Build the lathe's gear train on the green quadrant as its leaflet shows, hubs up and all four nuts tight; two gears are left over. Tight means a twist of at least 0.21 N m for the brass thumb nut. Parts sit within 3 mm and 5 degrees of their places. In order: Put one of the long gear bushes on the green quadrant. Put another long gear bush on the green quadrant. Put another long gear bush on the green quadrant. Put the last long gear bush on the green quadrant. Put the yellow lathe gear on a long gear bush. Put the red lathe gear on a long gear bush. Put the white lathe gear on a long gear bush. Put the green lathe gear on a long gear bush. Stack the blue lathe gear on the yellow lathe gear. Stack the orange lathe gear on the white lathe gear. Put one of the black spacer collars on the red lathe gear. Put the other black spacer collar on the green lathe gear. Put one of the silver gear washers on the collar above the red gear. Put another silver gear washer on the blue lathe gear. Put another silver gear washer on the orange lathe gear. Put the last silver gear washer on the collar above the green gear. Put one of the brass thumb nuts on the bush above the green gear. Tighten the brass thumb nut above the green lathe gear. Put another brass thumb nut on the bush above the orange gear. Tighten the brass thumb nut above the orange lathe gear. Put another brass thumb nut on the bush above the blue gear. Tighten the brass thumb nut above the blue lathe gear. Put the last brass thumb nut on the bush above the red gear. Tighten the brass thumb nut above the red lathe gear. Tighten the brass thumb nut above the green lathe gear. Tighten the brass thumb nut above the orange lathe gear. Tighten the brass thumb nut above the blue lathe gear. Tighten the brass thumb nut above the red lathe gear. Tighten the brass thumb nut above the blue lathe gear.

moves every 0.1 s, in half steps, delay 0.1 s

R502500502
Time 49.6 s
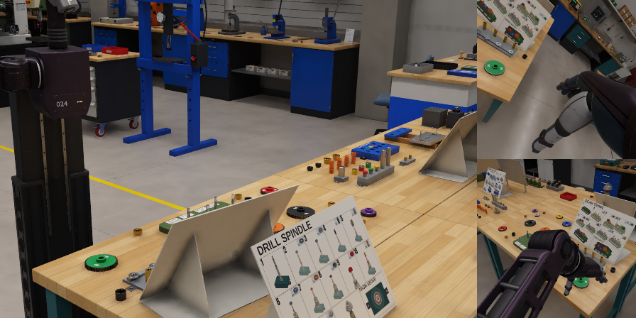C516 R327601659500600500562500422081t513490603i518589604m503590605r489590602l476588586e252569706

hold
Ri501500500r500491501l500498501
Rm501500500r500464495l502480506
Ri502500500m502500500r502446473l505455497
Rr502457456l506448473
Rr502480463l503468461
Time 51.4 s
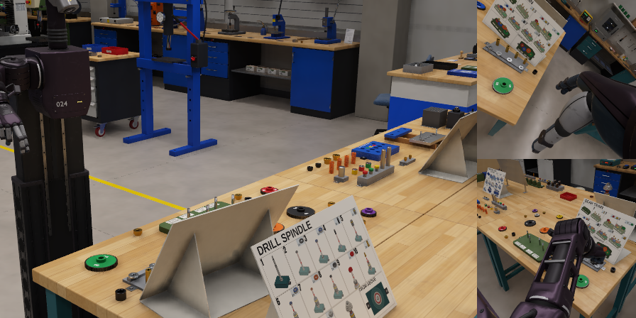C516 R353607654504600504572500431081t513489603i520589604m505590605r491533556l482533550e270573684

R580508504494488506500
R550504504494492504500
R524500503
Re500462498
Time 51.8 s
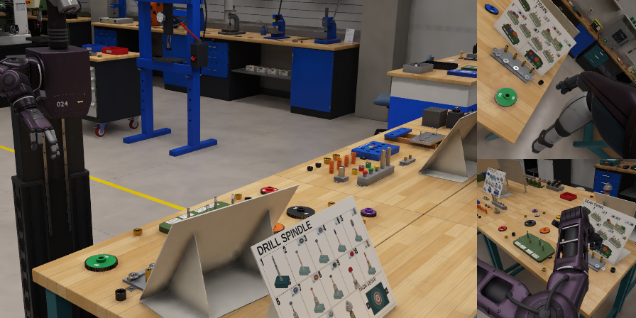C516 R370609653500600501578501438081t513489603i520589604m505590605r491533556l482533550e286576675

hold
hold
hold
Re496460502
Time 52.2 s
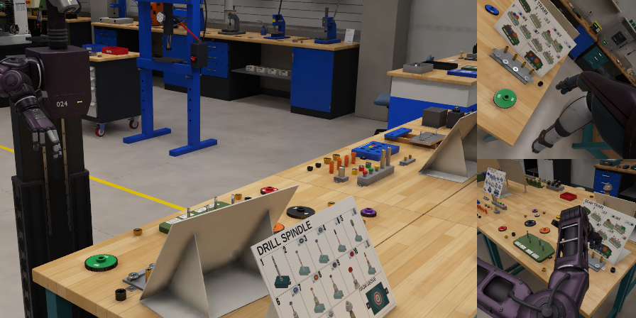C516 R371609653500600500578500438081t513489603i520589604m505590605r491533556l482533550e286577674

Re496460502
R502498504
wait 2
R516508503500498500500t500502501i500498501m500498500
R532518500500496500500t500512501i500485501m500488500
R554530497500492500500t500511501i500486501
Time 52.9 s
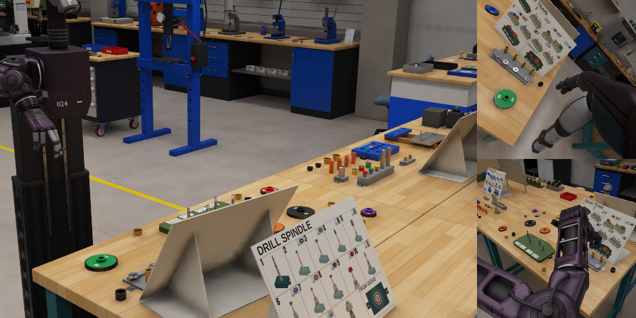C516 R372609653500600500579500438081t513490603i520589604m505589605r491533556l482533550e287577674

R570538493500490502500t500513500i500489500m500488500
R582548492500488502500t500511500i500491500m500488500
R588552492498488500500t500513500i500489500m500488500
R584548494498488498500t500513500i500490500m500488500
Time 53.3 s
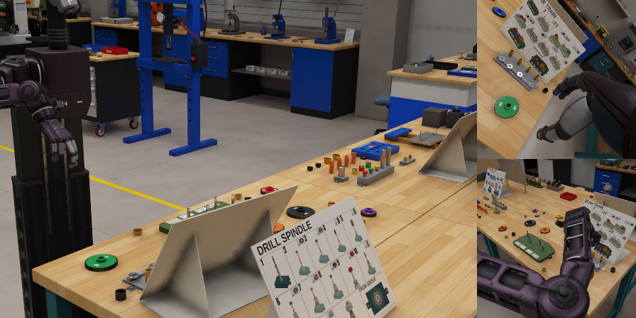C516 R385617652499600501583501444056t513505604i520573606m505574605r491533556l482533550e299581670

R574542494498490498500t500505500i500500499m500498500
R556532495500492500500t501515498i500495499m500493499r500500498l500500498
R538522498498494500500t500501500i500498500m500498500r500501499l500500499
R518510501t501511498i499491499m500492498r500501498
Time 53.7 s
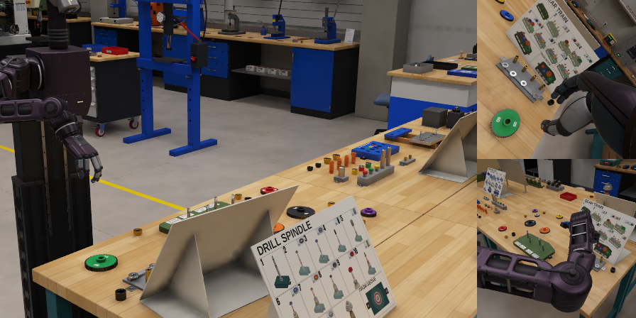C516 R400626650499600501587501450035t513517604i520565605m505565605r491533556l482533550e313586668

R506502502t499497500i500498500m500499500r500500501l500500501
Rr500500501
Rt499495501
hold
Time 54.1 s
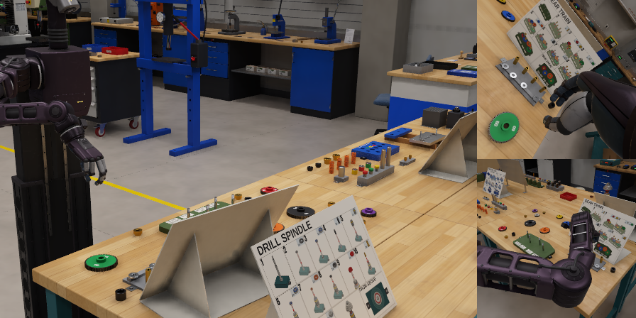C516 R403628649500600500587500451026t513521604i520560605m505560605r492534555l482533550e315587668

B501503500
B505511499
B511522497
B517533496
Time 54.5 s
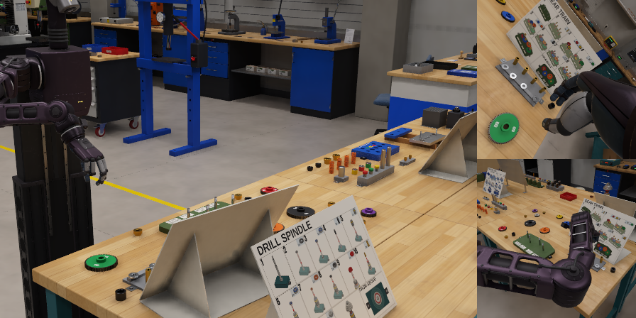C516 R403627650500600500587500451030t512518604i520560605m505561605r492534556l482533550e317587669

B523544495
B526551494
B528556493
B530558493
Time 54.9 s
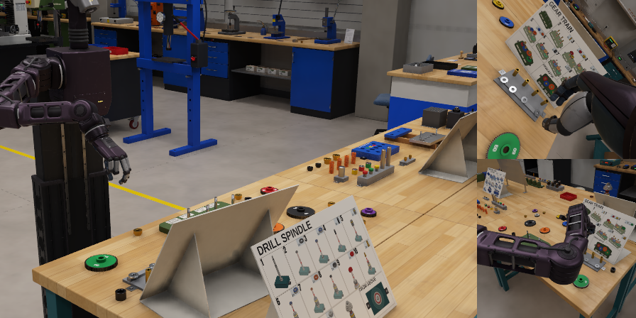C516 R421627653500600500586500450030t512518604i520560605m505561605r492534556l482533550e335587673

B530557493
B528555494
B524549494
B520541495
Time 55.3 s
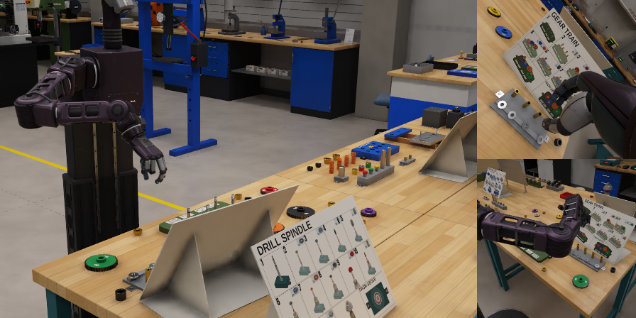C516 R445628656499600500585500448030t512518604i520560605m505561605r492534556l482533550e358587678

B516531496
B510519498
hold
hold
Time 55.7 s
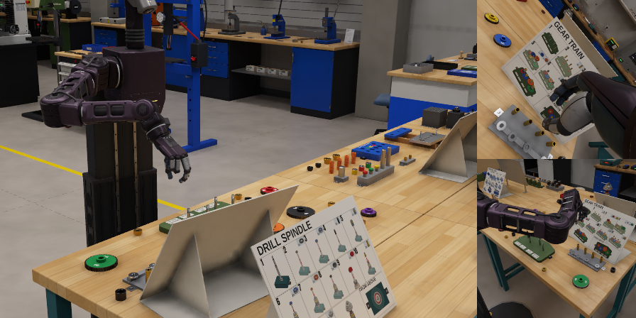C516 R459627658499600500585500447030t512518604i520560605m505561605r492534556l482533550e372587681

hold
hold
hold
R506500504
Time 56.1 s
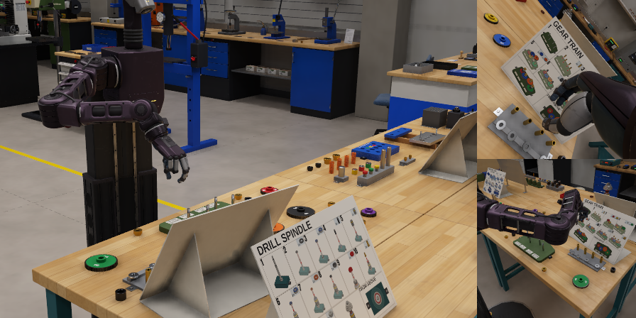C516 R458627658500600500585500447030t512518604i520560605m505561605r492534556l482533550e372587681

R502502502
R498512502e498514500
R498526502e498528500
R500540504e498542500
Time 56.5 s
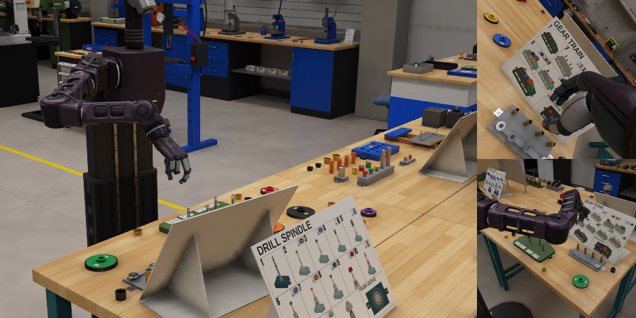C516 R459629658500600500585500447030t512518604i520560605m505561605r492534556l482533550e372588681

R502550502e498548500
R502556504e500554502
R500546502e498546502
R500538504e498538500
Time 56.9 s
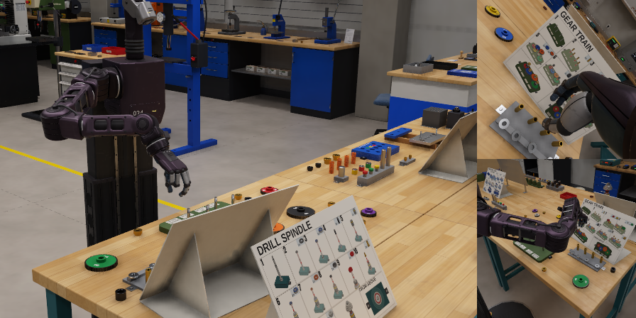C516 R459639658500600500585500447030t512518604i520560605m505561605r492534556l482533550e372597681

R500540502e498540500
R500540502e500542500
R502540502e500540500
R502536504e500538500
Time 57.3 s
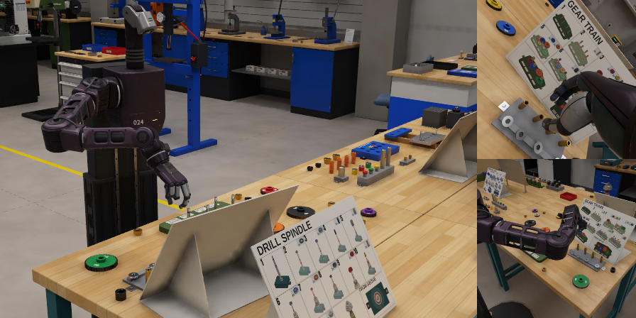C516 R458647658500600500585500447030t512518604i520560605m505561605r492534556l482533550e372606681

R500536504e498538500
R500538504e498540500
R500538502e498540500
R502540502e500542500
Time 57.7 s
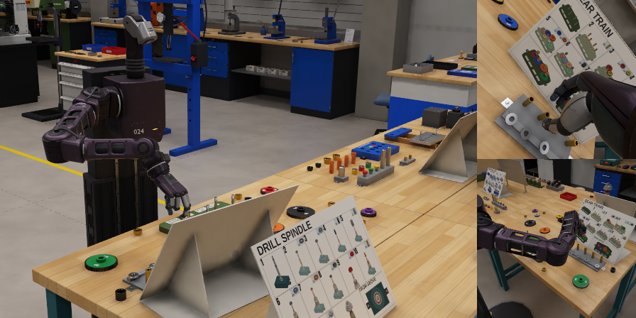C516 R458656658500600500585500447030t512518604i520560605m505561605r492534556l482533550e372616681

R500534502e500540500
R500524504e498532498
hold
hold
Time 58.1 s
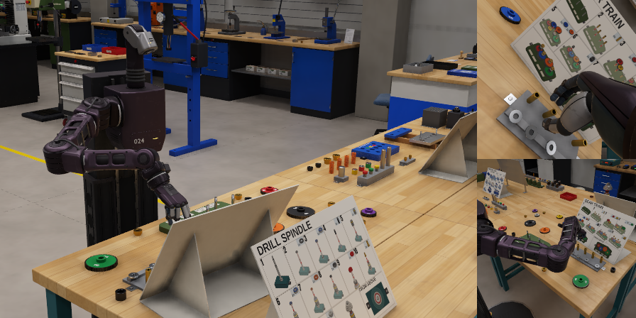C516 R458662658500600500585500447030t512518604i520560605m505561605r492534556l482533550e372622681

hold
hold
hold
R514502501500498500500
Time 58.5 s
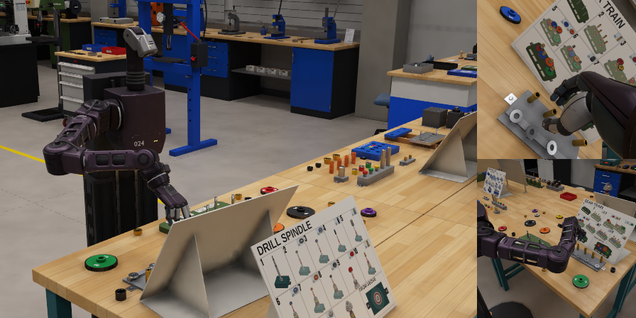C516 R458663658500600500585500447030t512518604i520560605m505561605r492534556l482533550e372622681

R528502497
R544508496500494500500
R554514495500492500500
R552526495500492500500
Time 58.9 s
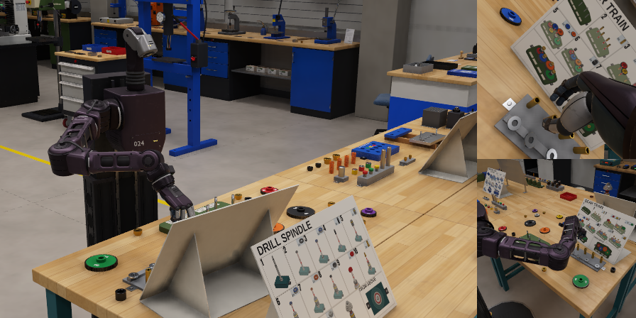C516 R463663657500600500586500449030t512518604i520560605m505561605r492534556l482533550e377622680

R540536496500494498500
R522536499498496498500
R508528502
R502516504498498500500
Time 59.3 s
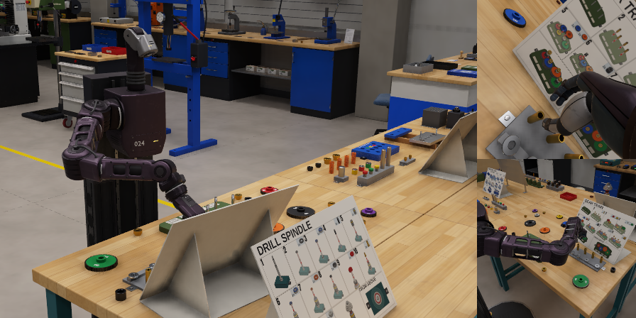C516 R472670656500600500588500453030t512518604i520560605m505561605r492534556l482533550e385626681

hold
R502500502500500500500
hold
hold
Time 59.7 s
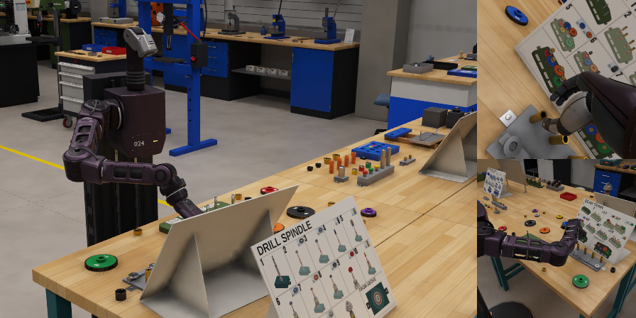C516 R472672656500600500589500454030t512518604i520560605m505561605r492534556l482533550e386627681

R498514502t500503500m500499500
R498528502t501508499i500497500m500497500r500500498l500500499
R498534502t500503500i500499500m500499500r500500499l501500500
R500532502t501506499i500497500m500497500r500500499l500500499
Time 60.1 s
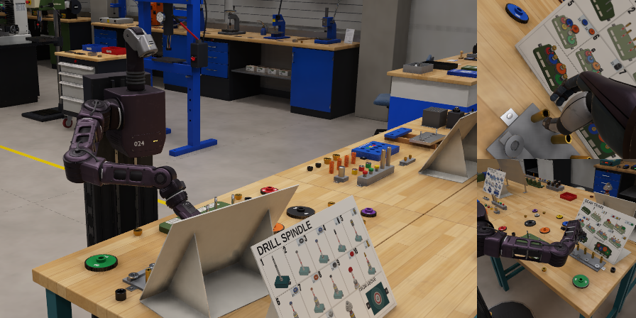C516 R472676656500600500588500453024t513523604i520559605m505559605r492534555l482533550e386629682

R500532502t500497500i500500501m500500501r500500501l500500501
R500530504
R500524502i500501500m500501500
R500514502500500500500
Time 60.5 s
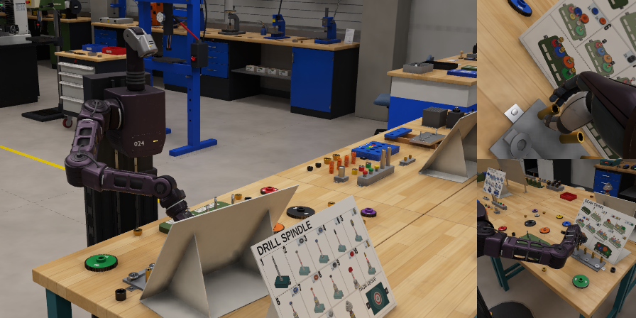C516 R472682656500600500588500453024t513522604i520558606m505559606r492534555l482533550e386631683

hold
R500502504
Rt500504501i500495500m500495500
hold
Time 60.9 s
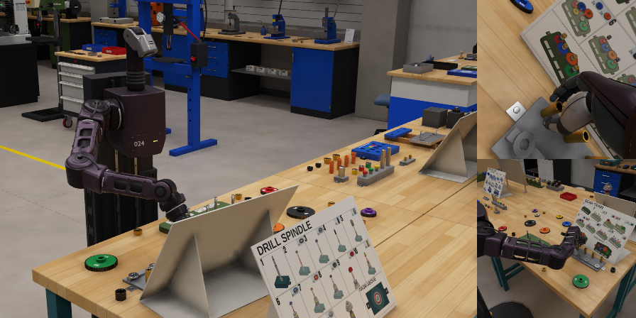C516 R472684656500600500588500453026t513520604i520559605m505559605r492534556l482533550e386632683

Rt500504500i500495500m500495500
Rt500505500i500495500m500495500
Rt500505500i500495500m500495500
Ri500495500m500495500
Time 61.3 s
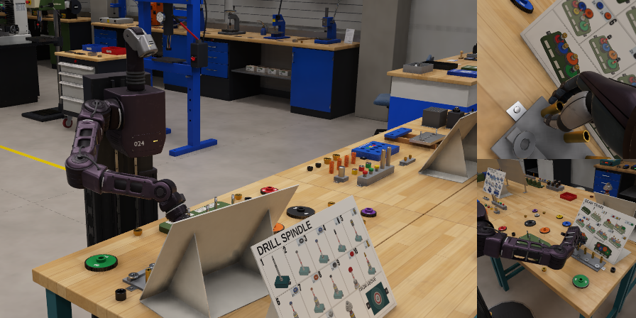C516 R471684656500600500588500453014t513526605i520552606m505552605r492534556l482533550e386632683

Rt500500499i500494500m500495500
Rt500505498i500498499m500498499l500500499
Rt501510497i499497498m500497498r500500498l501500498
Rt501515496i499496498m500496497
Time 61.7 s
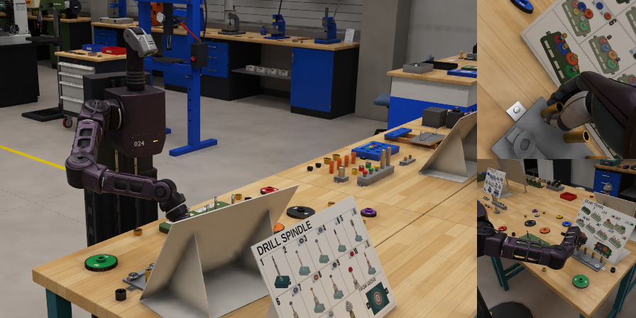C516 R472684656500600500588500453011t513526605i520549606m505549606r492534556l482533550e386632683

Ri499495498r500500497l501500498
Rt501512496i499494498m500495497l501500498
Rm499494497r500500498
Rr500500498l500500498
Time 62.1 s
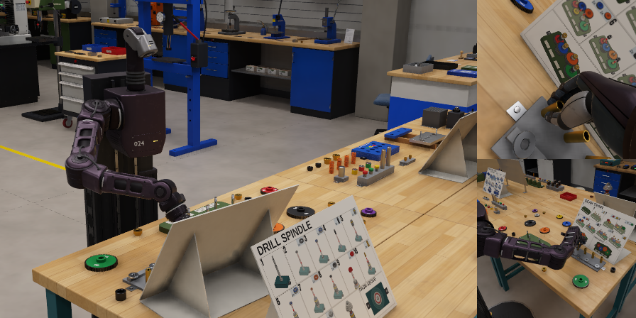C516 R471684656500600500588500453009t513529604i520550605m506550605r492534553l483533548e386632683

hold
Rm500494498r500500498l500500498
R502492502
R502484502i498493498r500500498l500501498
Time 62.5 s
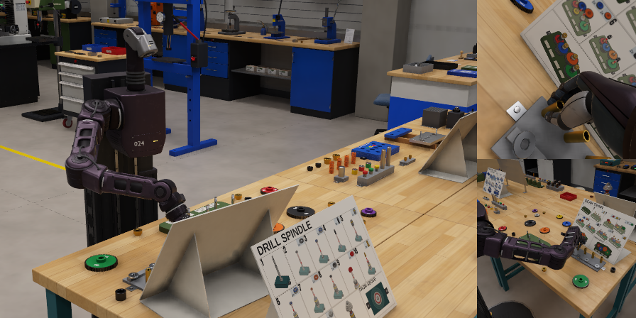C516 R471684656500600500588500453008t513529604i520550605m505550605r492534551l482533546e386632683

R502478504
R500474502
R500470502r500501499l500501499
R500466502
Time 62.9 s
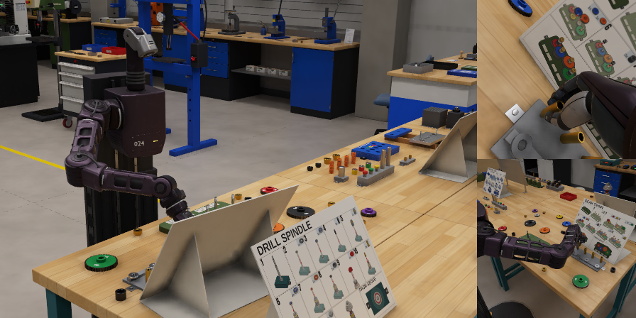C516 R472680656500600500588500453009t513529604i520550606m505550605r492533549l482534544e386630682

R502456510500498500500
R507440522500496500500
R512432547500494500500r500501499
R520438573500494500500
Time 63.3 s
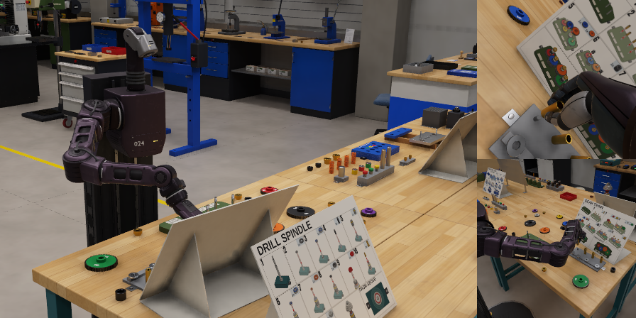C516 R472672657500600500589500454009t513529604i520550606m505550605r492534548l482534543e385626681

R525454595500494502500
R529470608500494502500
R531480612500492500500
R531484612500492500500e538488504
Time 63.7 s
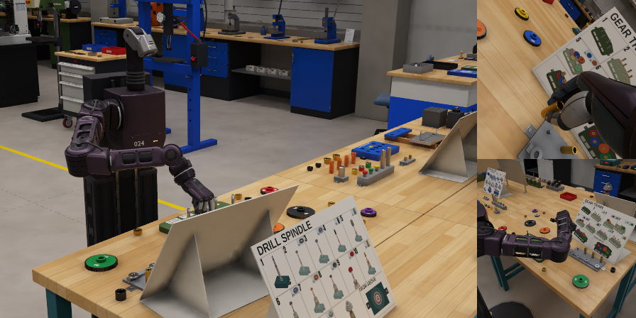C516 R477662675500600500591500458009t513529604i520550606m505550605r492535547l482535543e388623681

R531486612502494500500e546474504
R531486614502494500500e556462507
R531486614500494500500e562444509
R531486614500492500500e569434515
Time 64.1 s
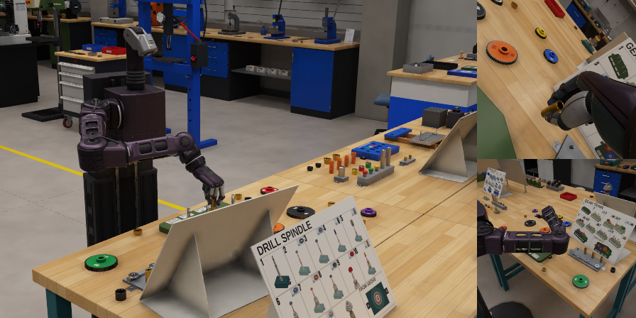C516 R483659697500600500593500463009t513529604i520550606m505550605r492535547l482535543e398618682

R529486612500492500500e575442524
R529484614502494500500e578438534
R529486612500494500500e580442542
R531488612500494500500e582446552
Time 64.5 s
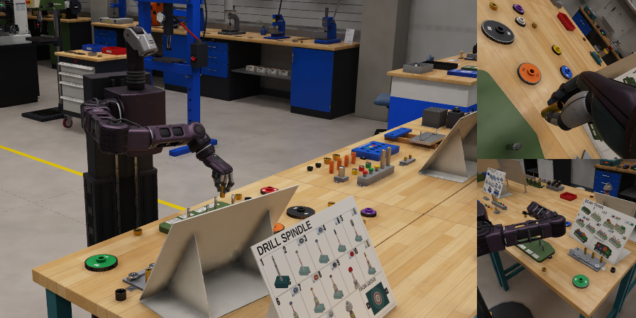C516 R489656720500600500594500467009t513529604i520550606m505550605r492535547l482535543e413606686

R529494608500492502500e577460556
R525500597t500511497i499493497r499501499l500501500e569484553
R518512575500496500500e552512541
R512524547502496498500e529542519
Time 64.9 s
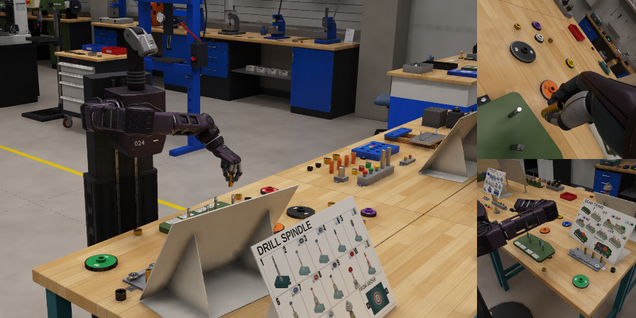C516 R495655741499600500596501471009t513528604i520550606m505550605r492535547l482535543e429598697

R505524520e512542507
R500514506e504526502
hold
R500498502
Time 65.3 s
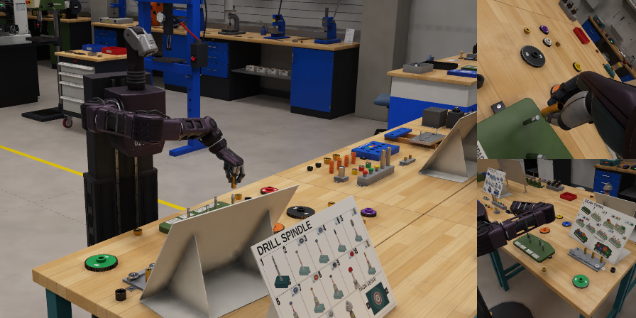C516 R497659747500600501596500473009t512528605i520549605m505549605r491536547l482535543e433604700

hold
hold
Rt502512496i499495498
R498500500
hold
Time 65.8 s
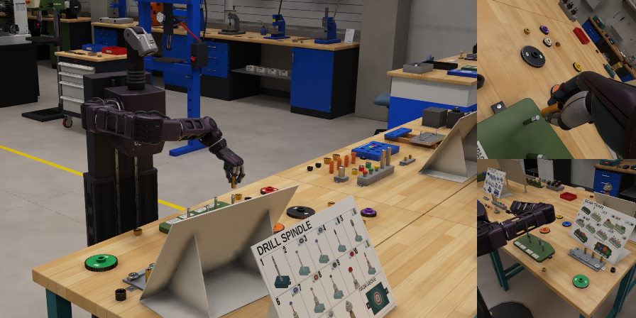C516 R497659747500600501596500473009t512528604i520549605m505550605r491536547l482535543e433604700

hold
hold
R500502502498500500500
R498506502
R498510504
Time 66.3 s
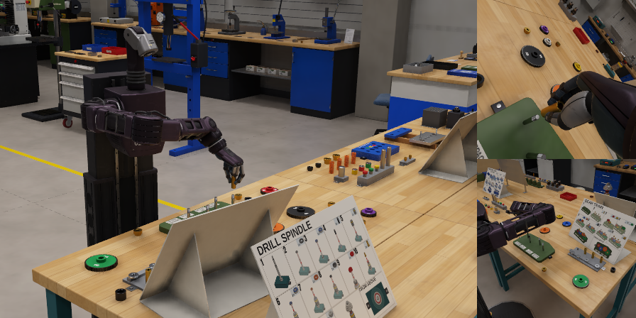C516 R497659747500600500596500473009t513528604i520550605m505550605r491536547l482535543e433604700

R498512504498500500500
R498510502
R498510502498500500500
R498510502
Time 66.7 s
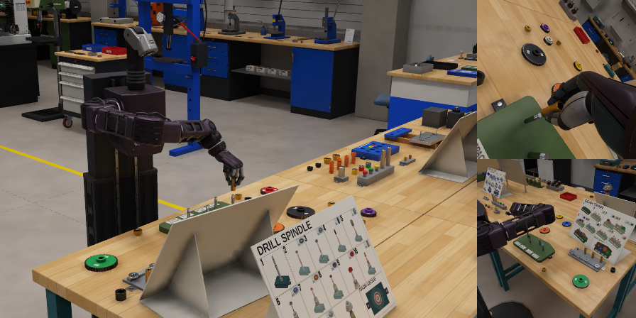C516 R496662747500600499596500473009t513528604i520550605m505550605r491536547l482535543e433606700

R498512504498500500500e502518500
R498512504e498526498
R500512502e498526498
R500510502e498522500
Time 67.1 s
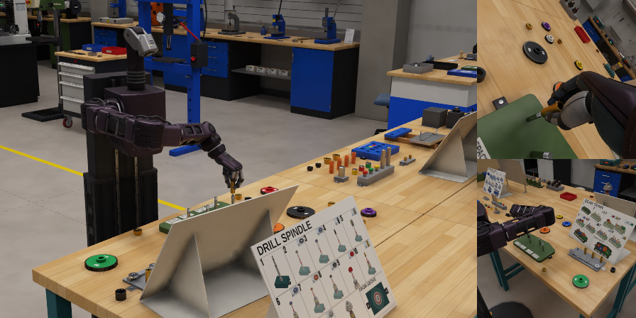C516 R496664748500600498596499473009t513528604i520550605m505550605r491536547l482535543e433609700

R500510502e500518502
R500510502
R500514502
R500510500
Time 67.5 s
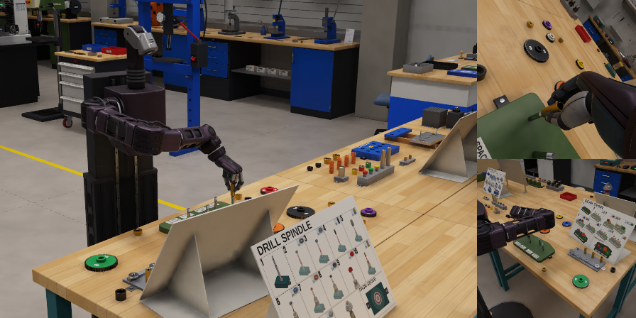C516 R496667748500600498596499473009t513528604i520550605m505550605r491536547l482535543e433613700

R500512502
R500512502
R500512502e498520500
R500510502e496522498
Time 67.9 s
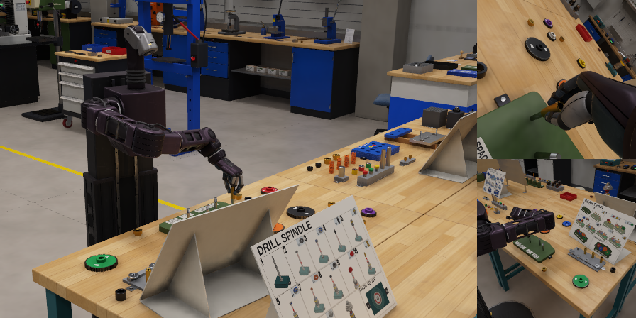C516 R496669748500600498596499473009t513528604i520550605m505550605r491536547l482535543e433614700

R498510500e496526500
R498510502e496520500
R500512502e498516502
R500512502
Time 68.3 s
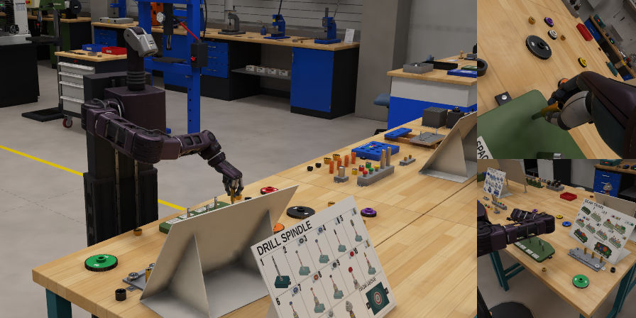C516 R496671748500600498596499473009t513528604i520550605m505550605r491536547l482535543e432619700

R500512502
R500512502
R500512502
R500510502
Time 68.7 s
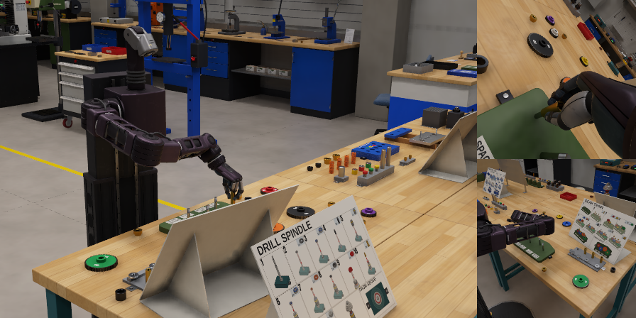C516 R496674748500600498596499473009t513528604i520550605m505550605r491536547l482535543e432621701

R500510502
R500512502
R500512502e496522502
R500510502e496522502
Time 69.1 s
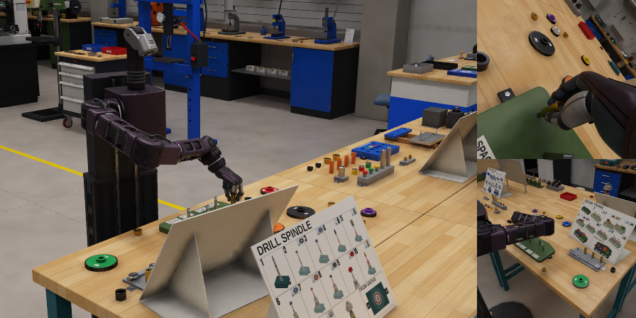C516 R496676748500600498596499473009t513528604i520550605m505550605r491536547l482535543e432622701

R498510500
R500512502
R500512502
R500512502
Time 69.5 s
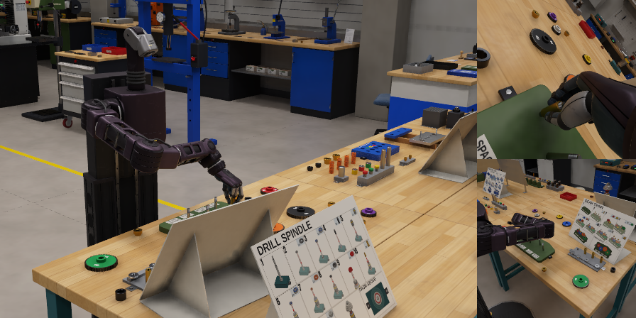C516 R496679748500600498596499473009t513528604i520550605m505550605r491536547l482535543e431626701

R500510502
R500508502
hold
hold
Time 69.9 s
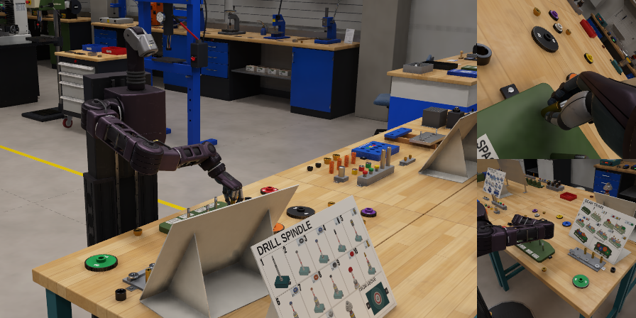C516 R496681748500600498596499473009t513529604i520550605m505550605r491536547l482535543e431627702

hold
Rt501505498i499497499m500497498
Rt500499500i500499500m500499500
Rt500498500i500502500m500502500
Rt500496500i500504500m500504500
Rt500494500i500508500m500508500r500500501l500500501
Rt500494500m500508500r501497503l501498504
Rt500496500i500504500m500505500r500499504l500499503
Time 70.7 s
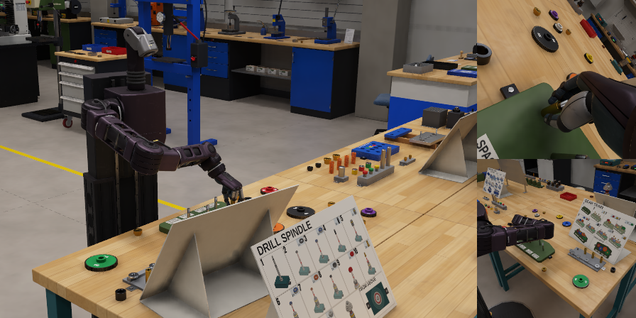C516 R496681748500600498596499473017t513524604i520554605m505554605r491536547l481536543e431627702

Rt500499500m500501500r500499503l501498504
Rr500501504l500499503
hold
Rl500499502
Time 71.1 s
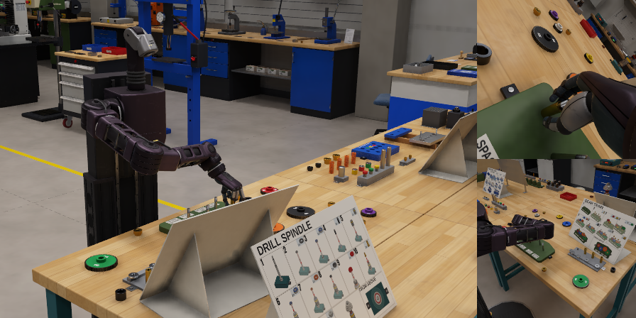C516 R496681748500600498596499473025t513520604i520558605m505558605r492534552l482533548e431627702

Rr500500502l500500501
Rl501500501
R500498500
R500484500r500499501
R500462502
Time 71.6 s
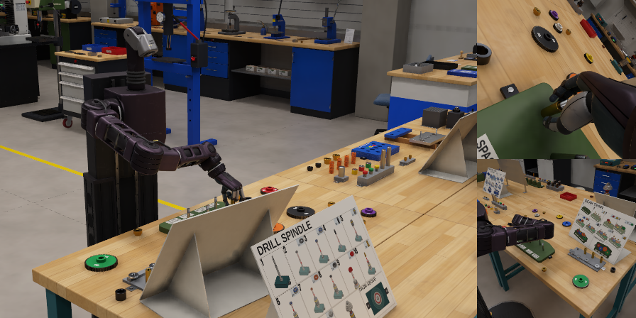C516 R496681747500600498596499473025t513521604i520558605m505558605r492535555l482533550e431627702

R500436502
R498418498t500497500i500503500m500502500e504436490
R491414476500504500500e493402480
R482424449500508500500i500502500m500502500
